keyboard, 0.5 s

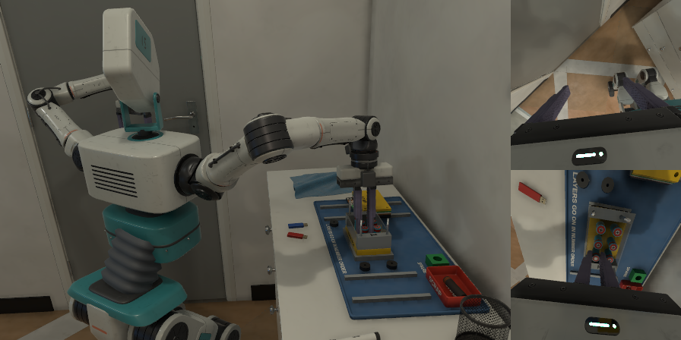R 250 534 911, 1 99 -15, 100 -1 2, 17. L -487 453 1522, 0 100 0, 86 0 -52, 128. Base. Camera 610, -2 37 93, 100 6 0

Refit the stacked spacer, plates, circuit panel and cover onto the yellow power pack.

R> r3 z15
